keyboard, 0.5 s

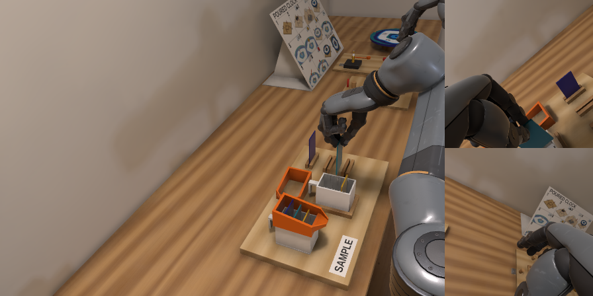R 438 346 883, 0 100 0, -61 0 79, 96, tips 17 -13 122, 29 106 124, 6 107 125, -18 107 121. L 194 453 668, -5 100 3, 84 6 -54, 0, tips 17 -40 123, 24 -55 125, 6 -53 125, -13 -42 57. Camera 1436, -6 56 83, 99 11 0

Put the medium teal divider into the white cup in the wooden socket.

L> a3 f15 s8
